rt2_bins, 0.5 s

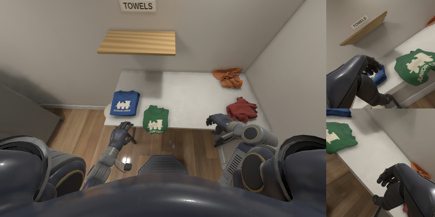R 294 -251 153, 0 0 -100, 97 25 0, 30, tips 15 24 124, 21 70 126, 4 69 125, -13 70 121, -28 72 109. L 292 188 92, 55 -18 -82, -81 13 -57, 66, tips 15 -6 124, 21 -87 125, 4 -87 125, -12 -88 122, -27 -87 110. Base. Head 0 60. Camera 98 2 695, 50 0 -87, 0 -100 0

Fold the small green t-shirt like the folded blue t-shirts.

0 129 128 128 128 128 128 174 128 128 128 128 128 128 128 128 128 128 128 128 128 128 128 129 128 128 128 128 128 80 128 128 128 128 128 128 128 128 128 128 128 128 128 128 128 144 176 128 128 128
